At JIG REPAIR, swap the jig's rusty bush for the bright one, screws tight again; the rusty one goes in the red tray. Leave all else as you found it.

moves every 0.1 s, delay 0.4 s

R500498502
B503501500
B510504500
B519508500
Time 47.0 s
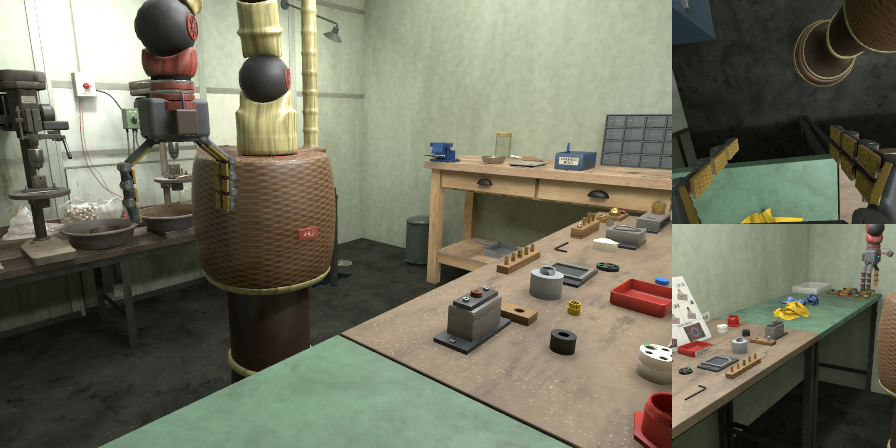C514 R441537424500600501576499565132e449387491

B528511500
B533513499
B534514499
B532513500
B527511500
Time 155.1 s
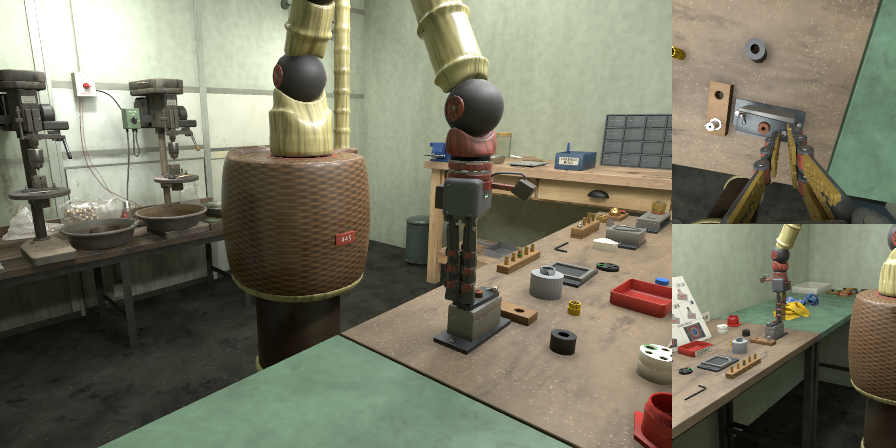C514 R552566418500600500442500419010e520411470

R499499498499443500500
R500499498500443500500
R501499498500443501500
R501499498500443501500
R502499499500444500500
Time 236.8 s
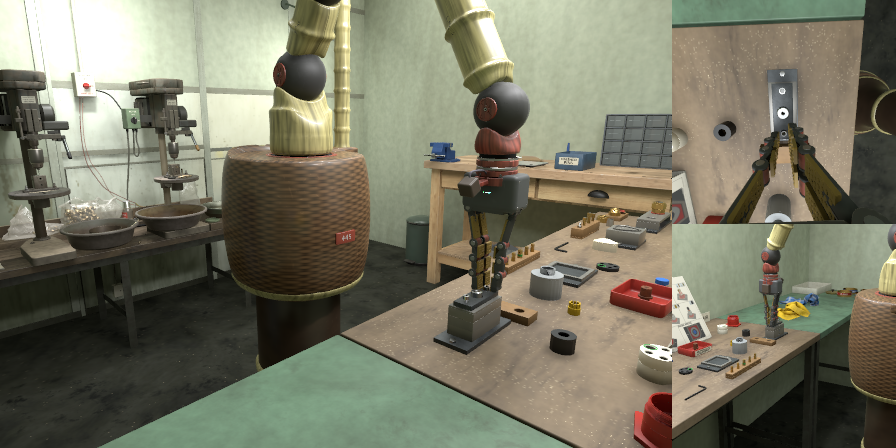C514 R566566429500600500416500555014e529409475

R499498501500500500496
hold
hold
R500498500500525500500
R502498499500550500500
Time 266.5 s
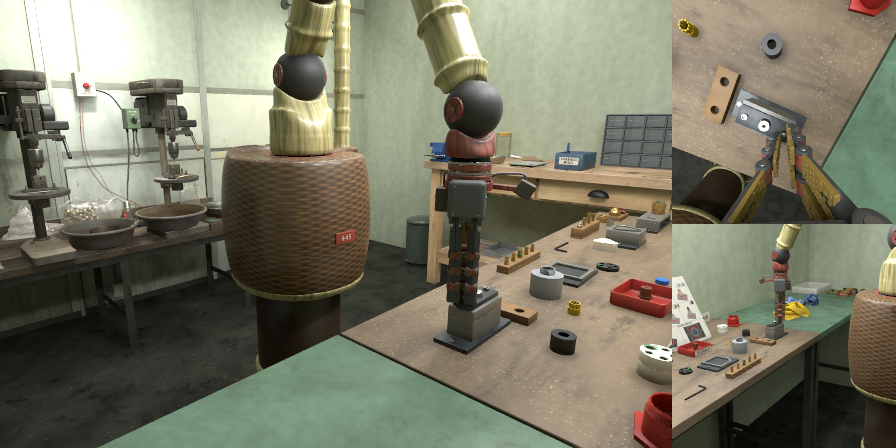C514 R552566417500600500458500409009e520411469

R497497499500455500500
R498498498500444500500
R499499498500442501500
R500499497500441501500
R501499497500441500500
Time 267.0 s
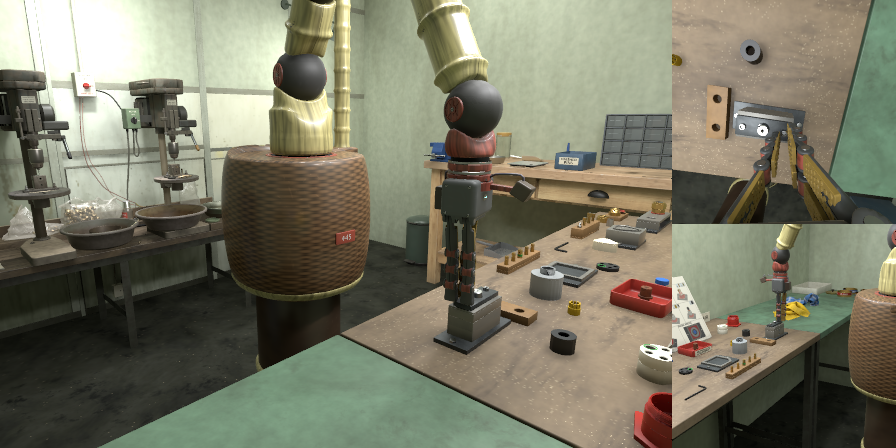C514 R551566418500600500460500408014e520410469

R501498497500442500500
R501498498500444500493
R501498499500449500500
R501499500500458500500
R501498500499476500500
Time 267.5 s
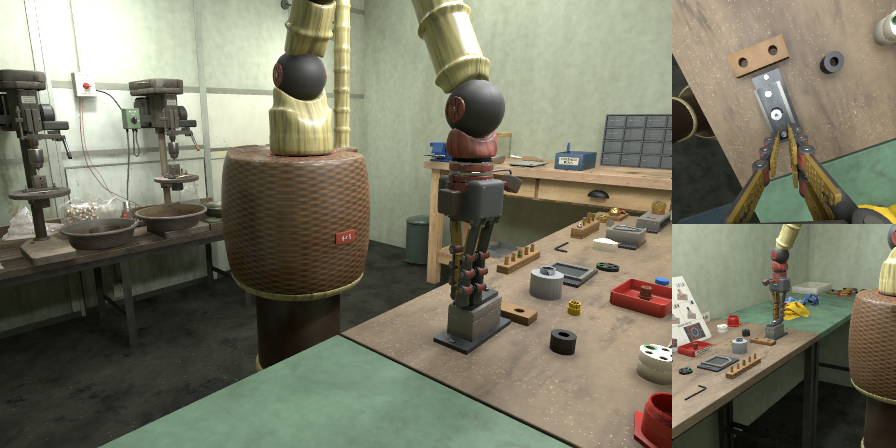C514 R552566416500600500553500415014e520411468

Re505500492
R499498501500499500500
hold
hold
R499499501500500500497
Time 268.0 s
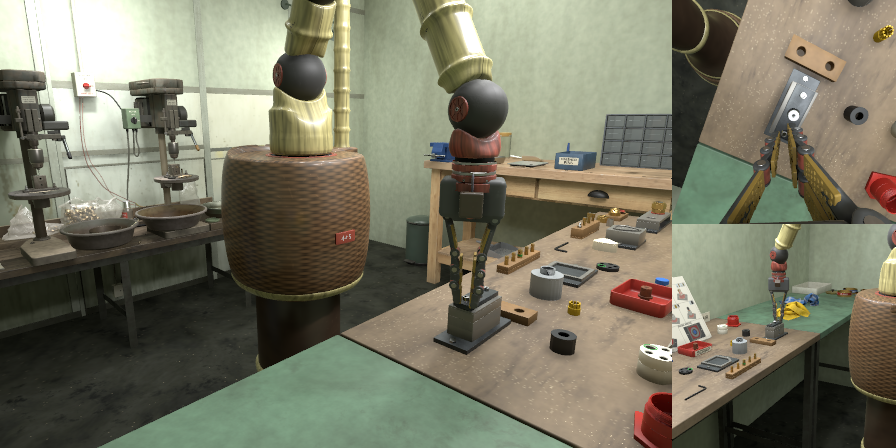C514 R553566415500600500595500469010e521411468

hold
hold
R498498502500523500500
R497498503500547500500
R496498503500557499500
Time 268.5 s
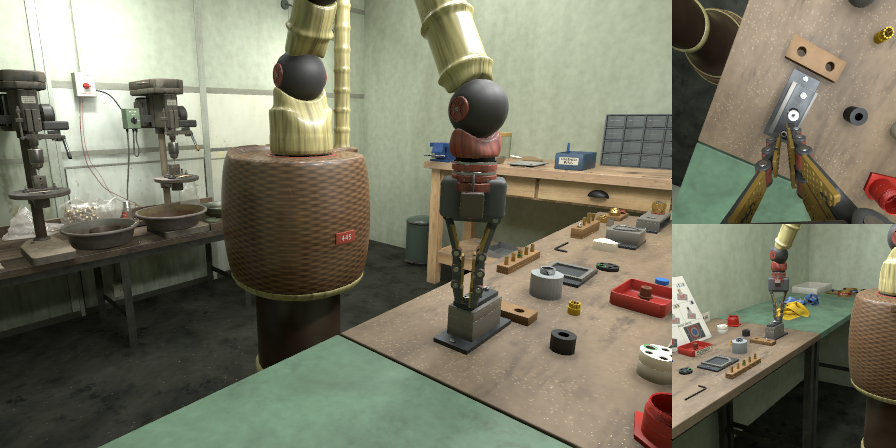C514 R553566415500600500595500470009e521411467

R497498504500557499500
R497498504500558500500
R498498504501558500500
R499498505501557499500
R499498504500556500500
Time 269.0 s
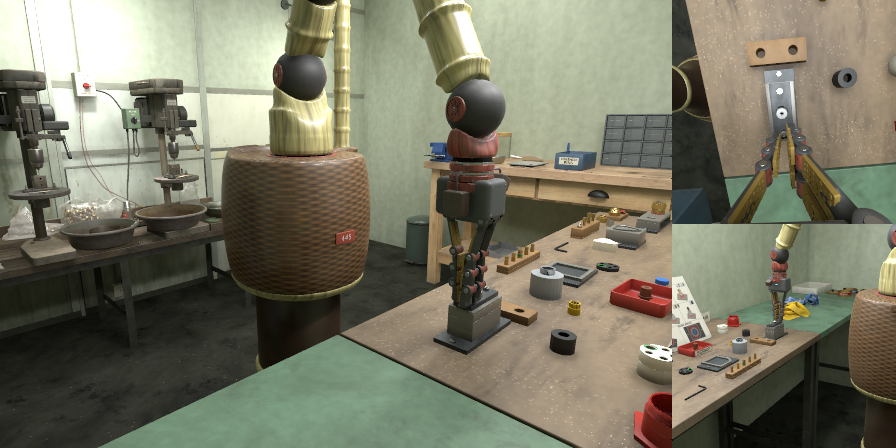C514 R552566416500600500558500418009e521411468

R500498504500550500500
R500498503500541500505
R500498503501525500500
R499498502501507500500
R498498500500479500500
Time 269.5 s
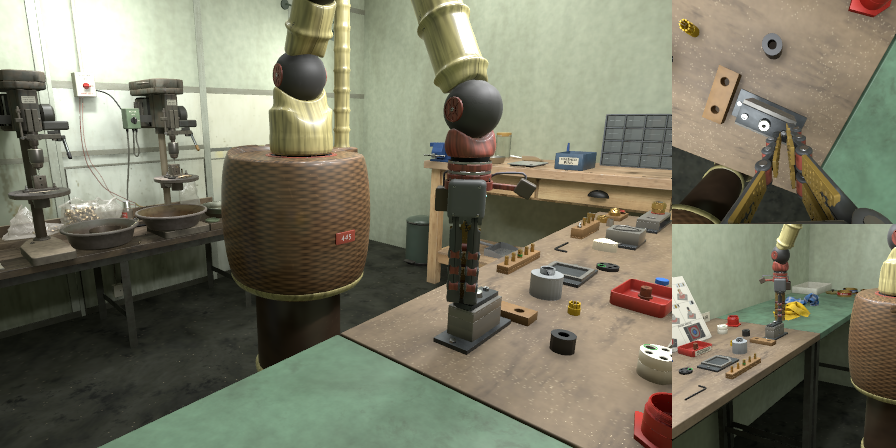C514 R552566417500600500458500409009e521410469

R498498499500455500500
R499498497500444500500
R499499497500443500500
R499499497500443500500
R500498498500442500500
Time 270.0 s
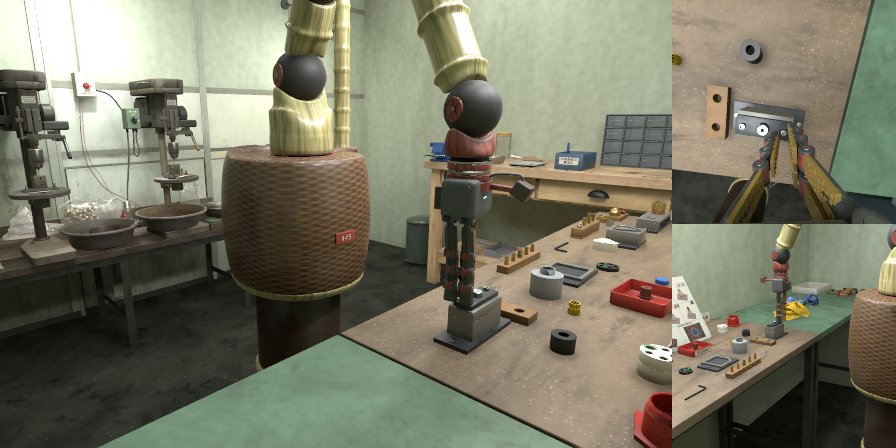C514 R551566418500600500460500408014e521410469

R501498498499442500500
R501498498499444500493
R501498499500450501500
R502498500500458501500
R501499500500474500500
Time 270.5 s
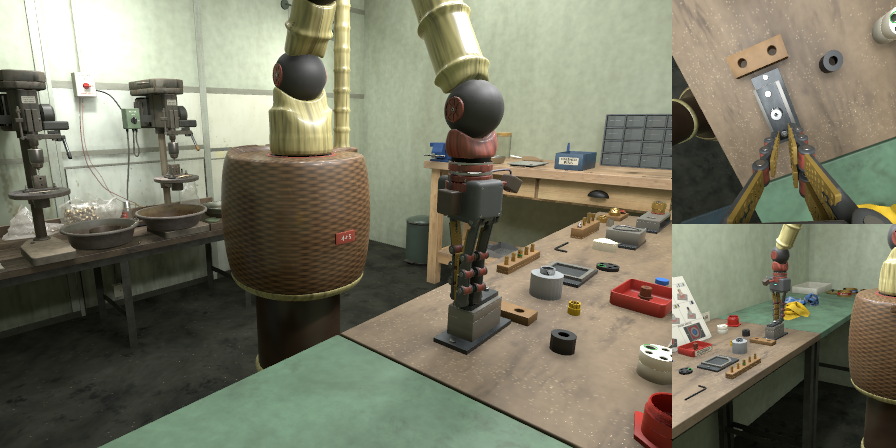C514 R552566416500600501552500414014e520411468

R500498500500494499500
R498498501500521499500
R496498502500545500500
R496498503500556500500
R496498503500558500497
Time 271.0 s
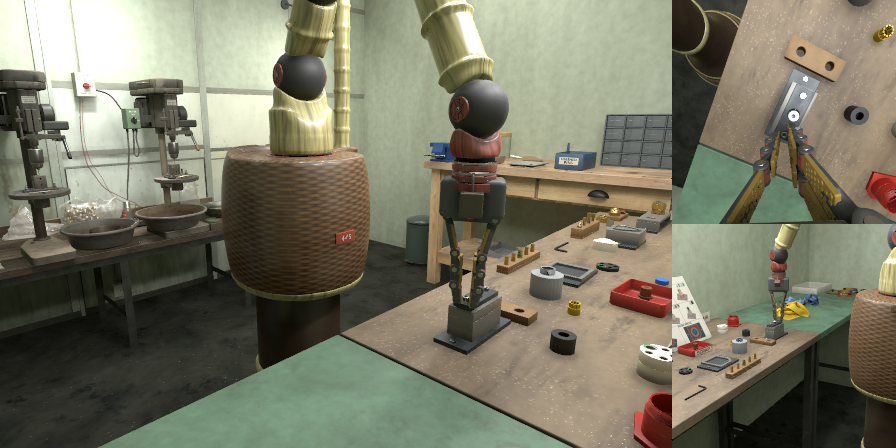C514 R553566415500600500595500469011e521411468

R497498504500558500497
R497498504500557500500
R498498504500557500500
R499498504501556499500
R499498504500551499500
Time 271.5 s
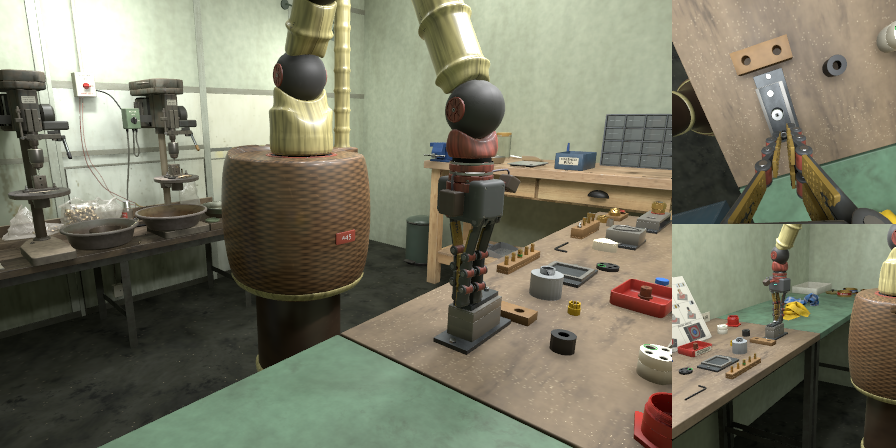C514 R552566416500600500529500404009e521411468

R499498504500542500505
R499498503500525500500
R499497502501506500500
R498497501501479500500
R497497500500455501500
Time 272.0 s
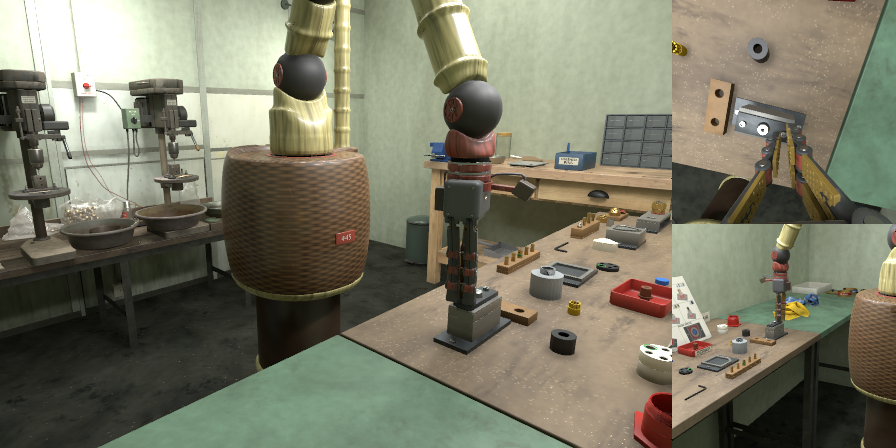C514 R552566418500600500444500417009e520410469

R498499498499444501500
R499499497500443500500
R500499497500443500500
R500499497500442500500
R500499498500442501500
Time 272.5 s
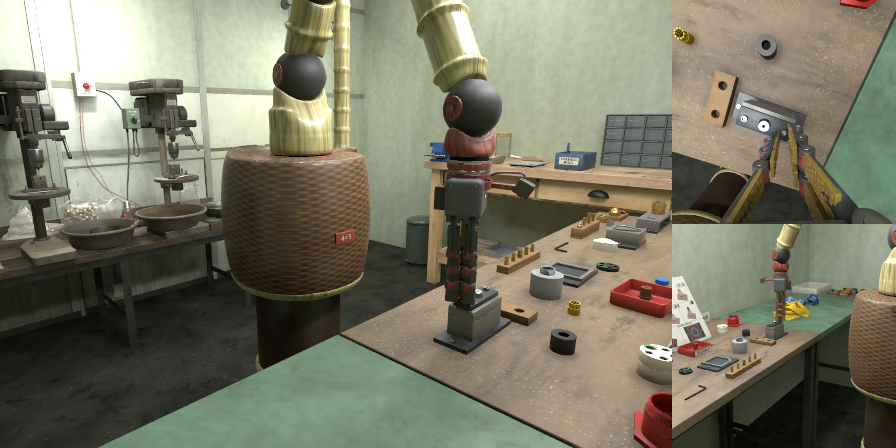C514 R551566418500600500470500405014e520410469

R501498499500444501493
R502498499500450500500
R502498499500459500500
R500498500500475500500
R499498501500493500500
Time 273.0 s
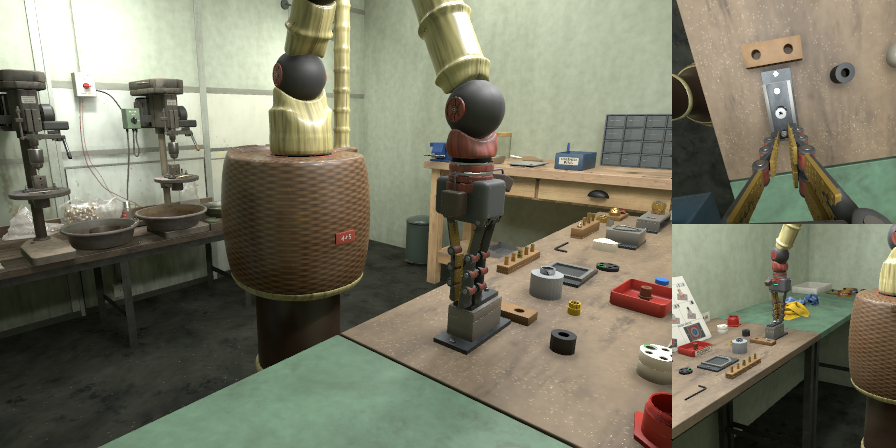C514 R552566416500600500568501427014e521411468

R498498502500521500500
R497498503500544500496
R496498503500555499500
R497498504500557499500
R497498504500558500500
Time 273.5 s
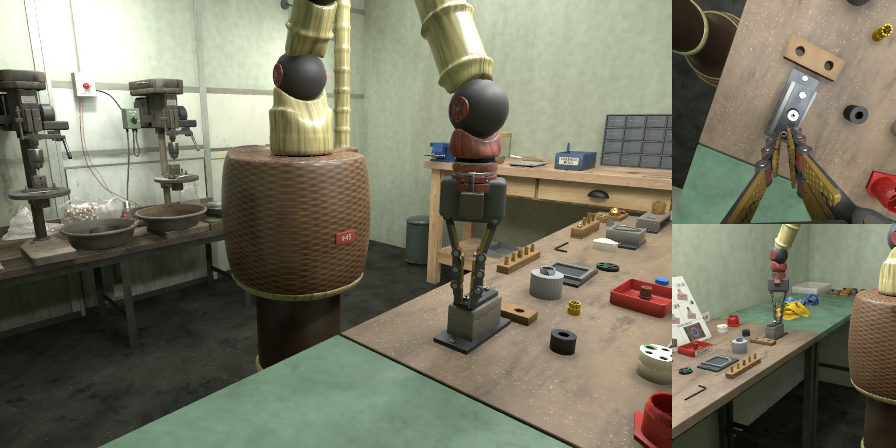C514 R553566415500600500593500464009e521411468

R498498504501558500500
R499498505501558500500
R499498504500556500500
R500498504500550500500
R500498504501541499510
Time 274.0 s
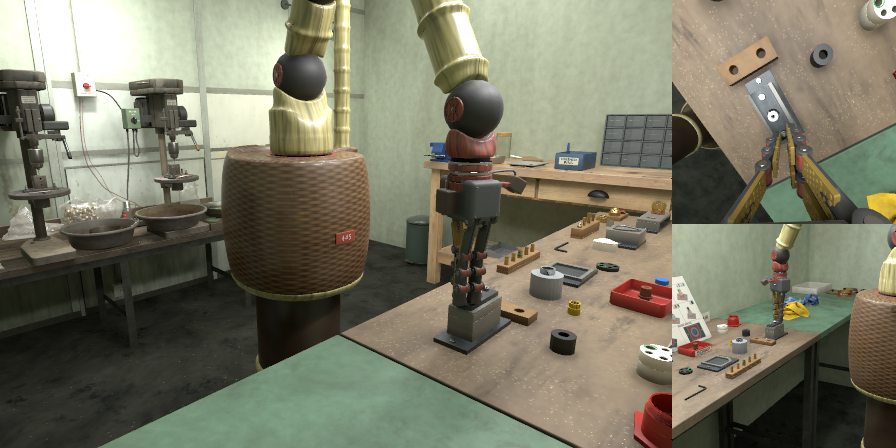C514 R552566417500600500508500400009e520411468

R500498503501525499505
R499498502500507500500
R498498501500479500500
R497498499500455500500
R498498497500444500500
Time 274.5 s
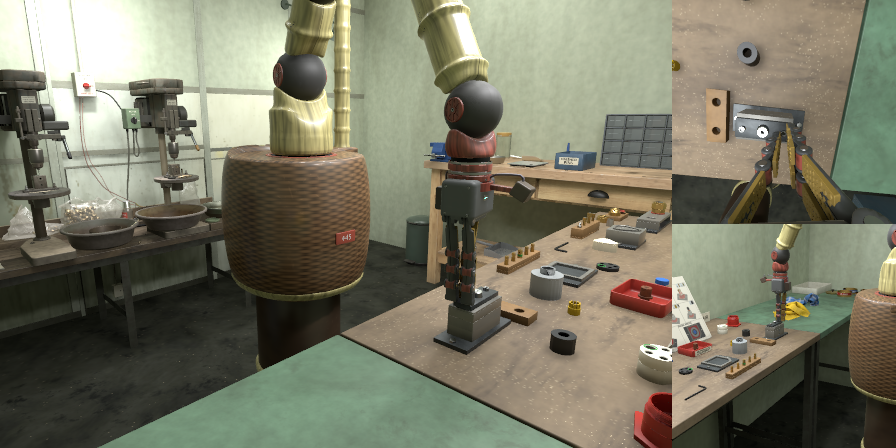C514 R552566418500600500436500423009e521410469

R499498497500442501500
R500498497500442501500
R501498497500441500500
R501499498500441500500
R501499499499443500493
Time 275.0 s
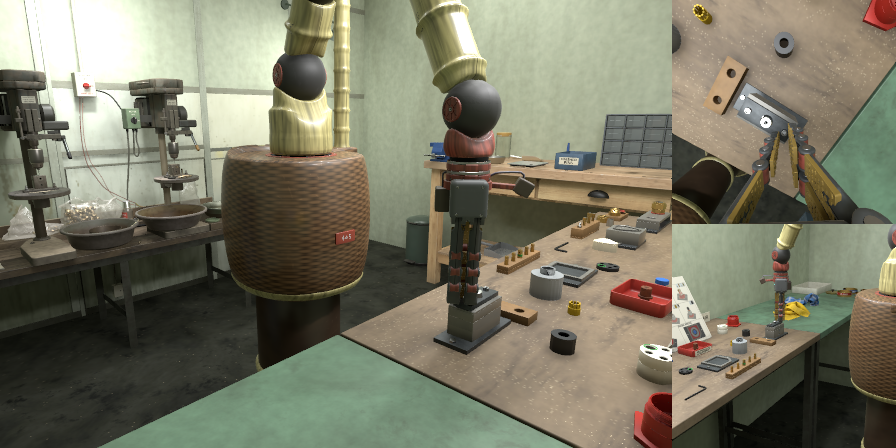C514 R551566417500600500501500400014e520411468

R501498499499450500500
R501498500500459500500
R501498500500476500500
R500499501500491500500
hold
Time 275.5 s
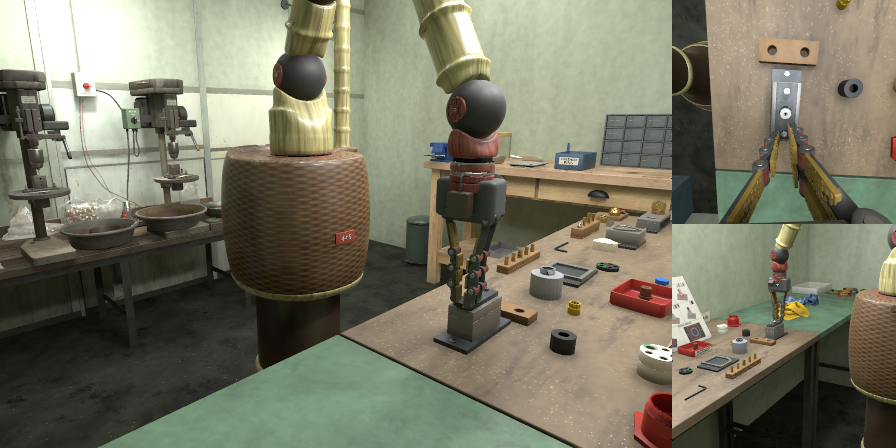C514 R552566416500600500582500443014e521411468

hold
R499498501500500500496
hold
hold
R497498501500524500500
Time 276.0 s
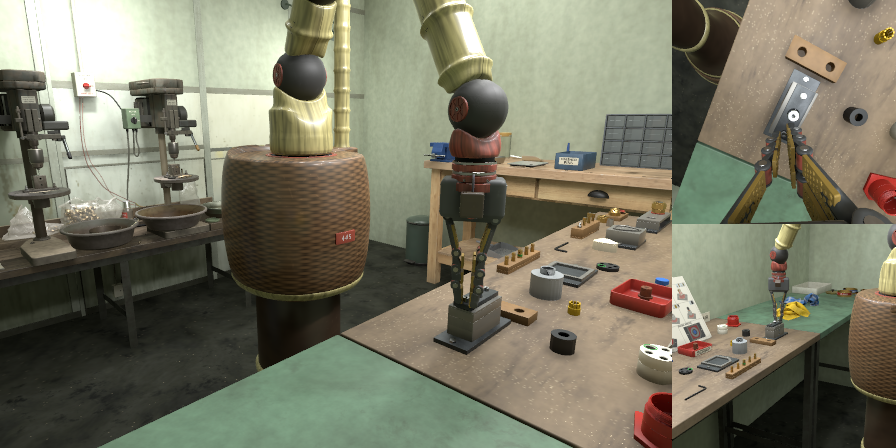C514 R553566415500600500595500470009e521411468

R496498502500548500500
R496498503500557500500
R497498503500557499500
R497498504500558499500
R498498504501558500500
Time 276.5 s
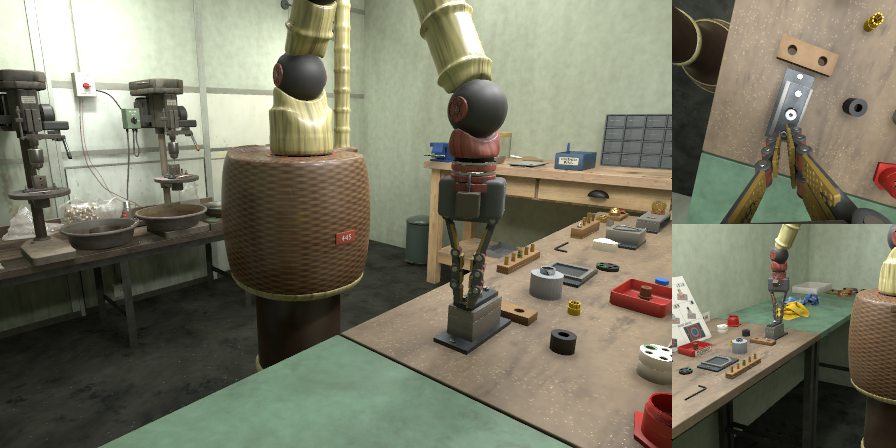C514 R552566415500600500586500449009e521411468

R498498504501557500500
R499498504501556500500
R499498504500551500500
R500498504500542500510
R499498503500525500505
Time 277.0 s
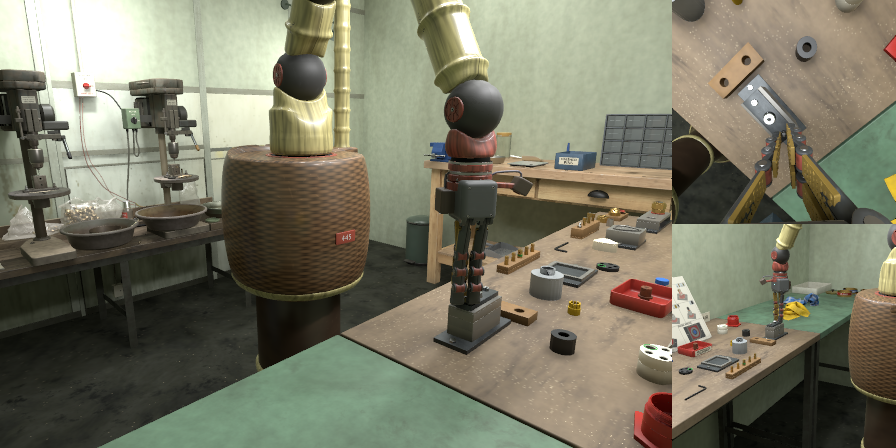C514 R552566417500600500498500400009e520411469

R499498502501506500500
R498498501501479500500
R497498499500455500500
R498498497499444500500
R499498497500443500500
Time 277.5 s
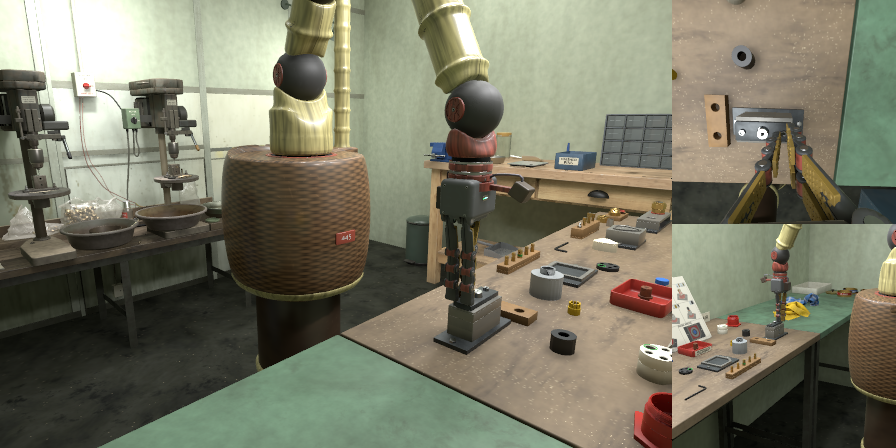C514 R552566418500600500433500426009e521410469

R500498497500443501500
R501498497500442500500
R501499498500442500500
R501499499500444500493
R501498499500450500500
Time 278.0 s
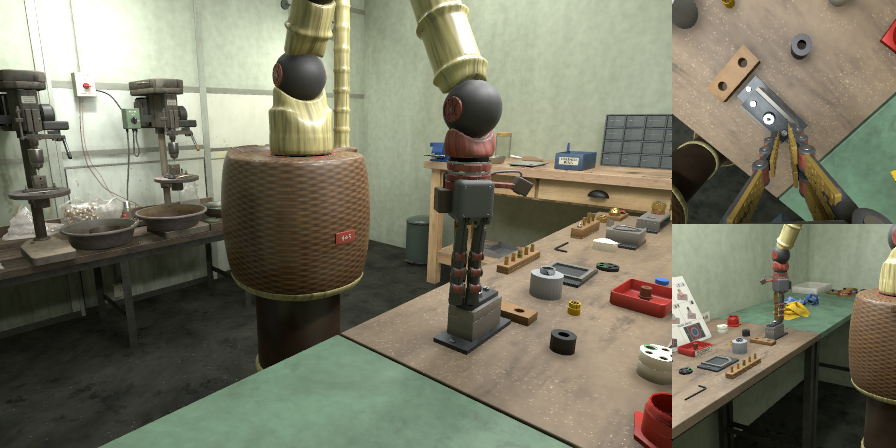C514 R551566417500600500511500401014e520411469

R501498499499459500500
R500498500499475500500
R500499501500493500500
R498498502500520500500
R497498503500544500500
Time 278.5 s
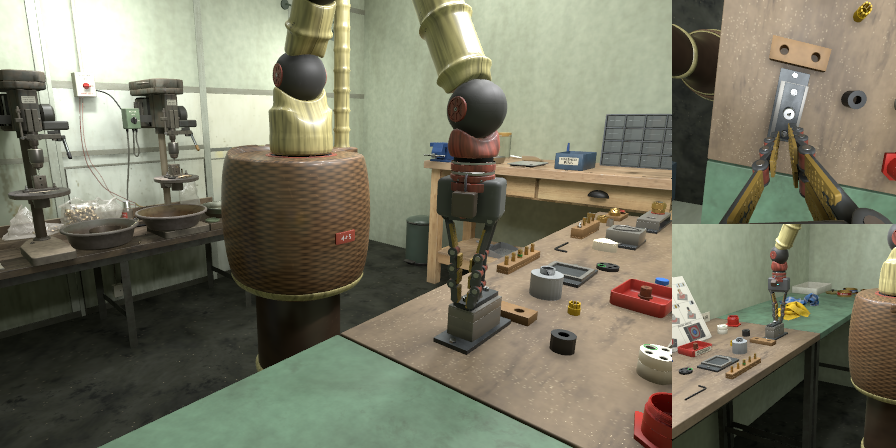C514 R552566415500600500592500461014e521411468

R496498504500556500496
R497498504501558499500
R497498504501557499500
R498498504501557500500
R499498505500558500500
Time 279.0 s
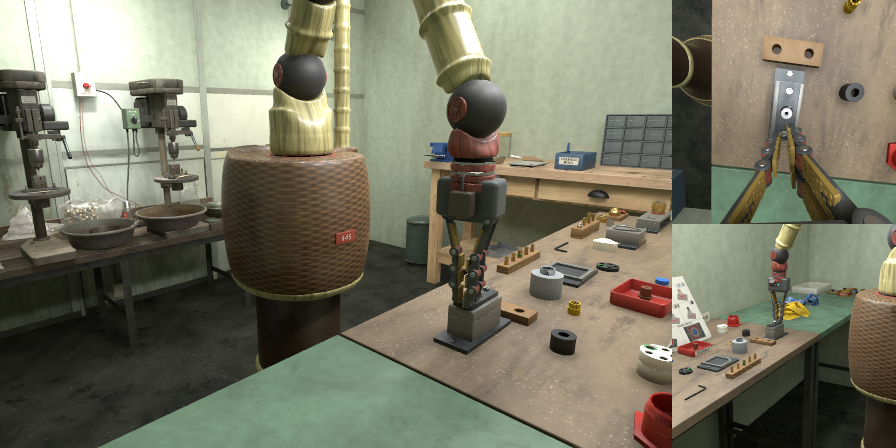C514 R552566416500600500574500432009e521411468

R500498505500557500500
R500498504501550500500
R500498503501541499510
R500498502500525500505
R499498502500507500500
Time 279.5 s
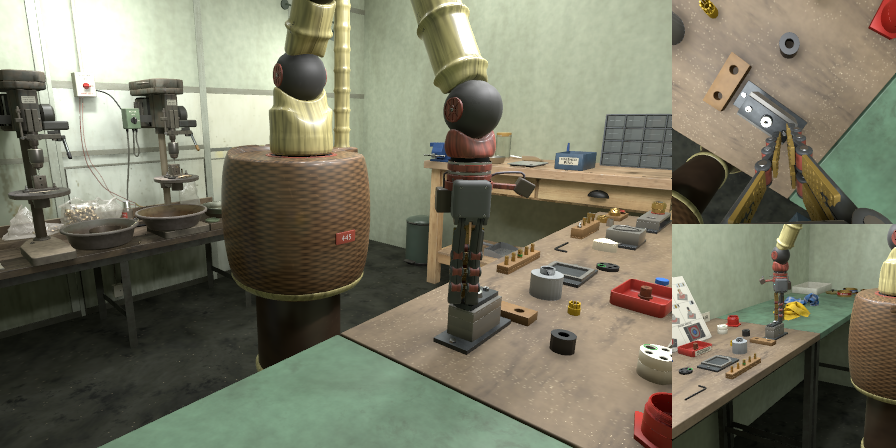C514 R551566417500600499476500403009e520411469

R498498500500479500500
R498498499500455500500
R498498498500444500500
R498498498500442501500
R499498498500442501500
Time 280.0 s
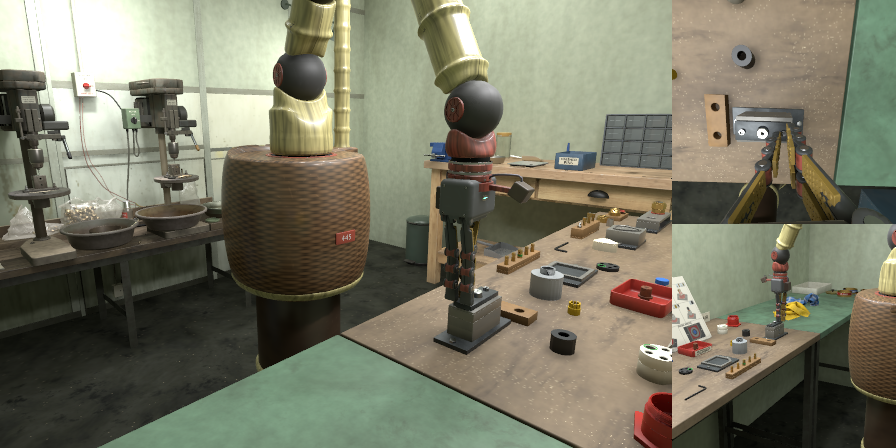C514 R552566418500600500442500418009e520410469

R501498498500442500500
R501498497500442500500
R501498498500444500493
R501498499500450500500
R501499500499459500500
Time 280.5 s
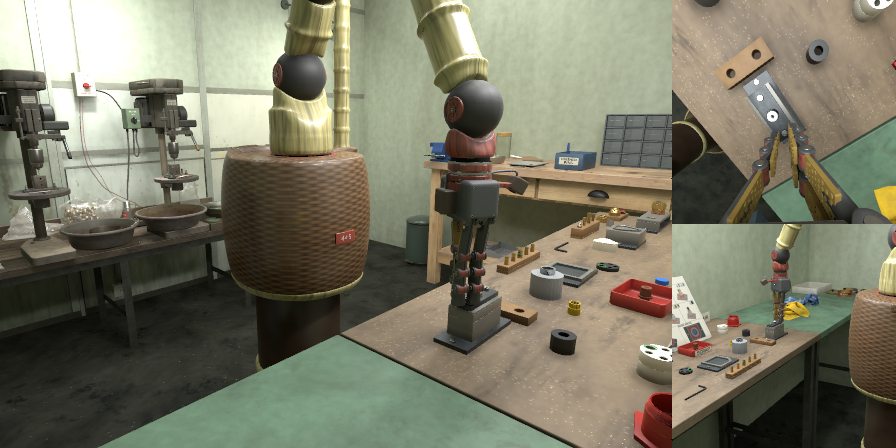C514 R551566417500600500532500405014e520411469

R500499501499475500500
R499499501500493500500
R498499502501521500496
R497499503500544500500
R497499503500555500500
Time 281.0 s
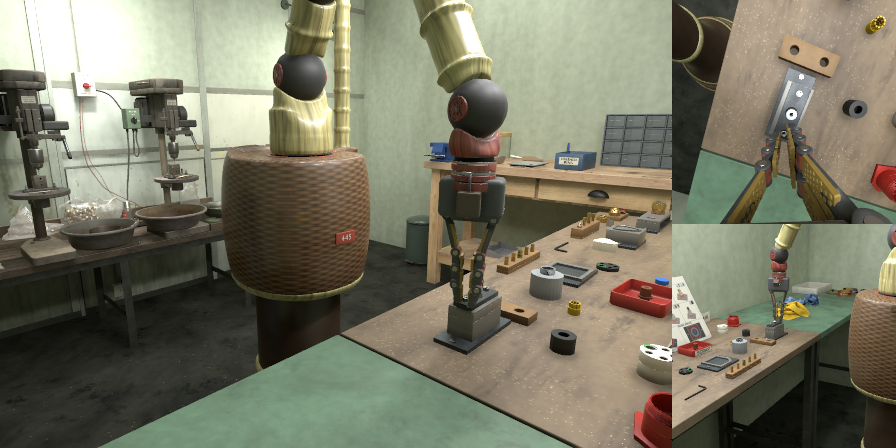C514 R553566415500600500594500465009e521411468

R497499504500557500500
R497499504501558499500
R498499505501558499500
R499499505500557500500
R500499505500556500500
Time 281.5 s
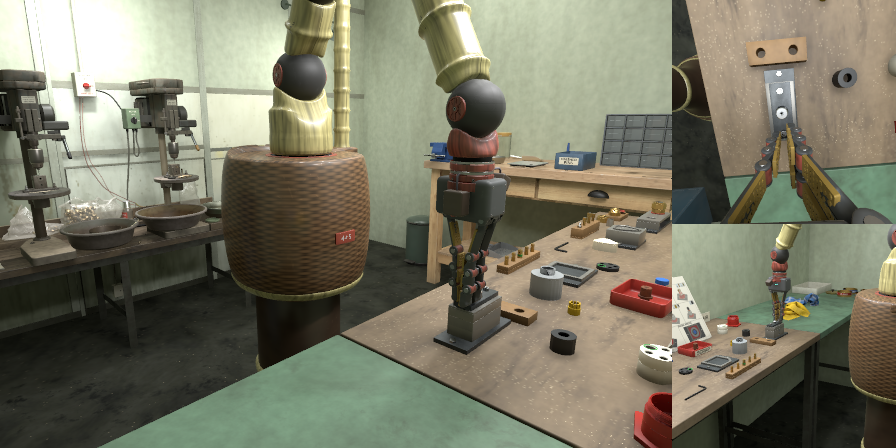C514 R552566416500600500558500418009e520411468

R500499504501550500500
R500499503501541500510
R500498502501525500505
R499499502500507500500
R498499500500479500500
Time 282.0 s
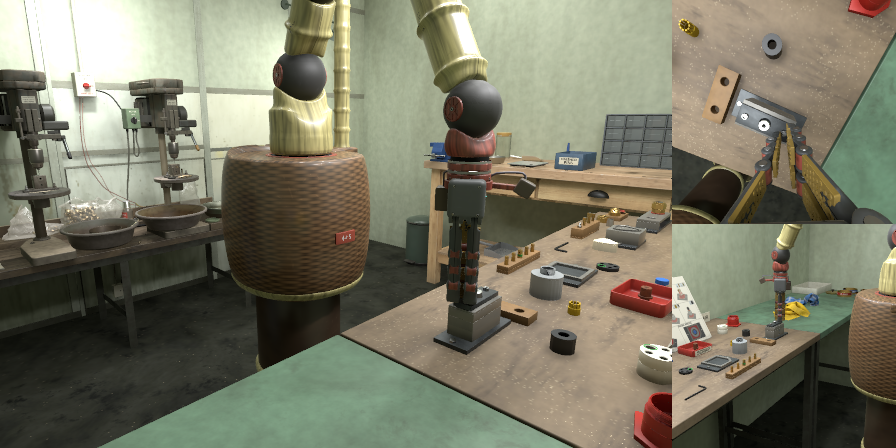C514 R552566418500600500451500413009e520410469

R498499499500455500500
R499498497500444500500
R499498497500442500500
R499498497500442500500
R500498497500442500500
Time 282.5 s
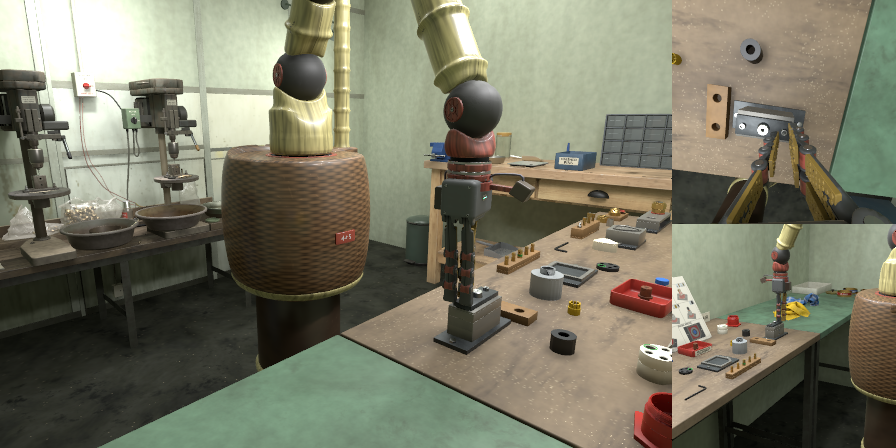C514 R551566418500600500451500413019e520411469

R501498498499442500500
R501498498499443500493
R501498499500449501500
R501499500500458501500
R500499501500475500500
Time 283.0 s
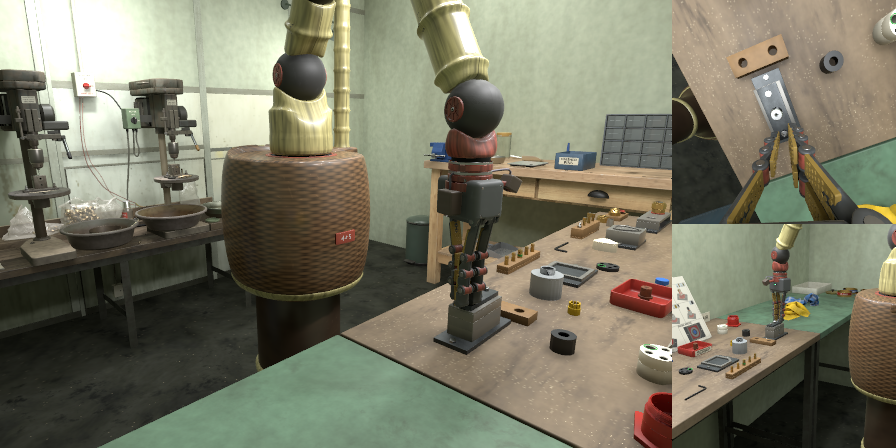C514 R552566416500600500561500421014e520411468

hold
R499499502500499500497
hold
R499499502500505500500
R498499502500524500500
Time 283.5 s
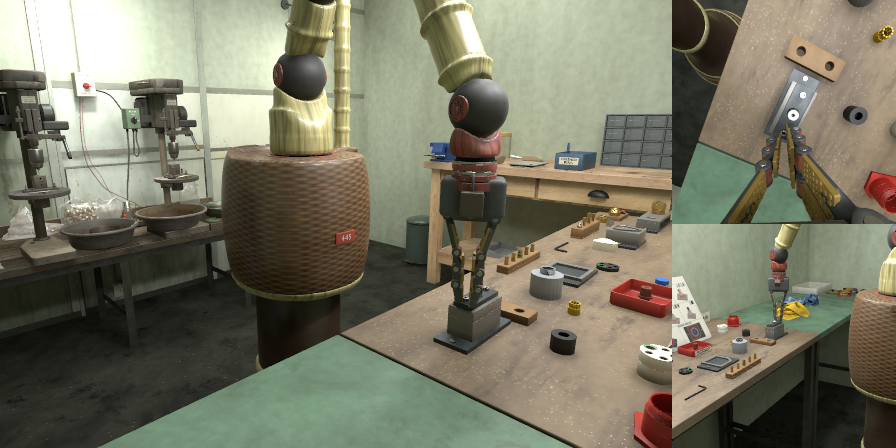C514 R553566415500600500595500470008e521411468

R497499503500545500500
R496499504501556499500
R497499504501558499500
R497499504500558500500
R498499505500557500500
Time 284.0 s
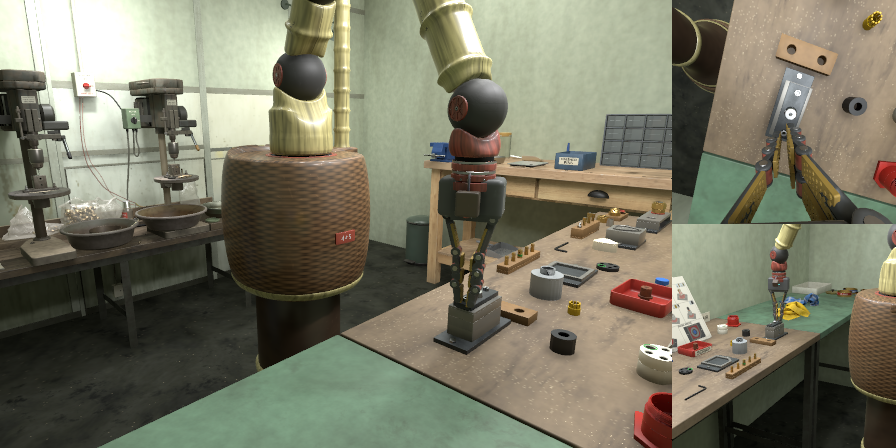C514 R552566415500600500586500449008e521411468

R499499505500557500500
R500499505501557500500
R500499504501551499500
R500499503501541499505
R500499502500525500500
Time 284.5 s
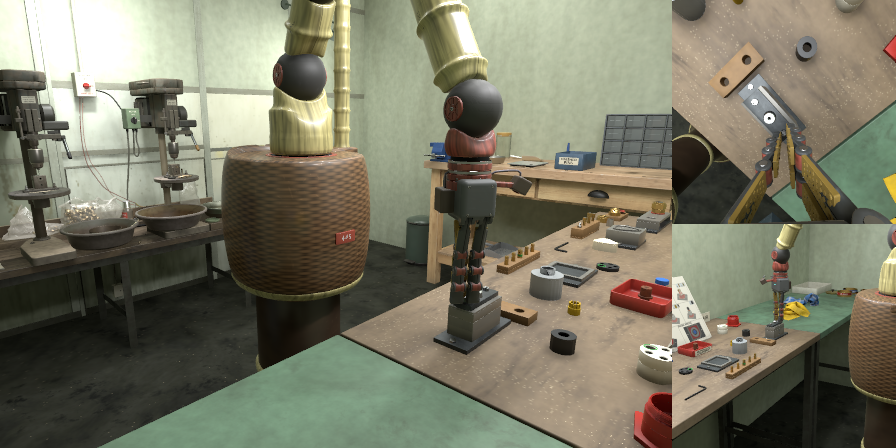C514 R551566417500600500498500400008e520411469

R499499502500507500500
R498499500500479500500
R498499499500455501500
R498499498500444501500
R499499498500442501500
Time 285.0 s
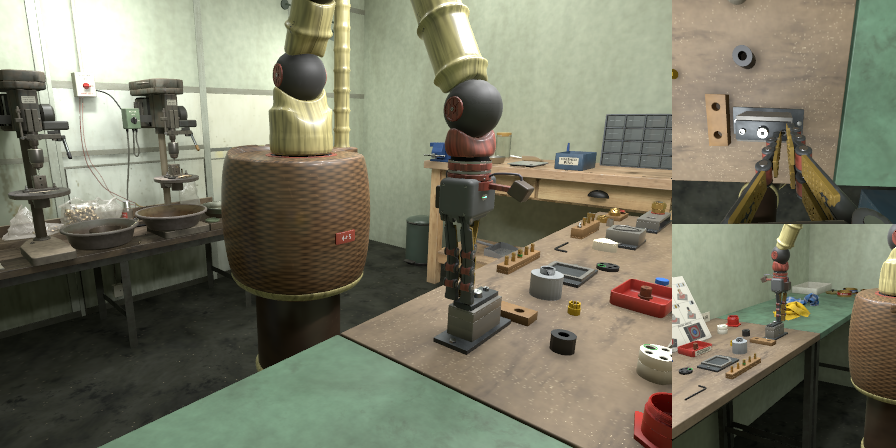C514 R552566418500600500433500426008e520410469

R499500498500442500500
R501499497500443500500
R501498497500443500500
R501498498500444500494
R501498499500450500500
